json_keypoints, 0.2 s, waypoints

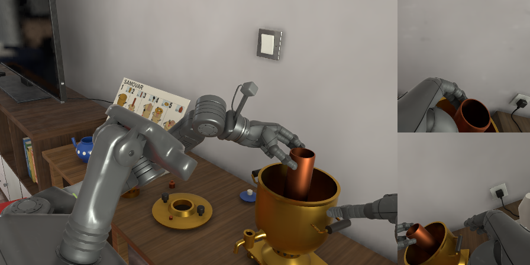R 495 -264 346, 24 84 -48, 95 -31 -7, 96, tips 15 -12 123, 21 106 124, 4 106 125, -13 107 122, -28 104 102. L 635 -49 299, 26 -79 -55, -95 -32 0, 47, tips 15 -16 124, 24 -79 125, 6 -77 125, -10 -43 56, -22 -42 50. Camera -2 -432 652, 61 69 -39, 76 -65 4
{"right": {"points": [466.3, -364.7, 403.5, 440.5, -245.5, 349.8, 550.3, -282.0, 341.3], "thumb": [14.9, -12.0, 123.1], "index": [21.1, 105.6, 124.2], "middle": [3.9, 106.3, 125.3], "ring": [-12.6, 106.7, 121.6], "little": [-28.1, 104.3, 102.2]}, "left": {"points": [603.0, 45.6, 365.3, 603.0, -60.0, 299.4, 666.1, -38.9, 299.2], "thumb": [15.2, -16.0, 124.5], "index": [23.8, -78.6, 125.3], "middle": [5.9, -76.6, 125.2], "ring": [-9.9, -42.9, 55.5], "little": [-21.7, -41.9, 50.4]}}

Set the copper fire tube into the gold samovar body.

{"right": {"points": [466.7, -364.3, 404.2, 441.0, -245.1, 350.4, 550.8, -281.6, 342.1]}, "left": {"points": [602.0, 46.1, 354.2, 609.8, -57.8, 289.2, 659.3, -41.1, 289.4], "thumb": [19.9, -54.9, 112.2], "index": [22.0, -58.0, 121.1], "middle": [5.5, -57.6, 119.0], "ring": [-10.1, -42.4, 55.9], "little": [-21.3, -41.9, 50.5]}}
